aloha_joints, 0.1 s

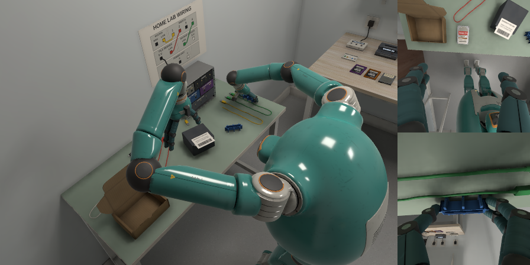R joints 78 52 -83 53 64 -82 28, 575 -485 22, -3 -55 -83, 100 -6 0, 82, tips 0 -53 145, 12 48 146, -12 44 147. L joints 104 63 -54 104 -69 111 -19, 406 169 360, 0 0 -100, 0 -100 0, 126, tips 0 75 145, 12 -74 147, -12 -74 147. Torso joints 473. Base. Camera -170 645 1077, 52 -49 -70, -75 -66 -9
[1.814, 1.099, -0.941, 1.823, -1.200, 1.936, -0.336, 1.00, 0.000, 0.075, 0.145, 0.012, -0.074, 0.147, -0.012, -0.074, 0.147, 1.362, 0.902, -1.456, 0.918, 1.122, -1.439, 0.489, 0.65, 0.000, -0.053, 0.145, 0.012, 0.048, 0.146, -0.012, 0.044, 0.147, 0.473, 0.000, 0.000, 0.000]

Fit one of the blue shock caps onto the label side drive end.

[1.815, 1.099, -0.941, 1.823, -1.199, 1.936, -0.336, 1.00, 0.000, 0.075, 0.145, 0.012, -0.074, 0.147, -0.012, -0.074, 0.147, 1.362, 0.901, -1.456, 0.915, 1.123, -1.439, 0.486, 0.51, 0.000, -0.041, 0.145, 0.012, 0.039, 0.146, -0.012, 0.037, 0.146, 0.473, 0.000, 0.000, 0.000]
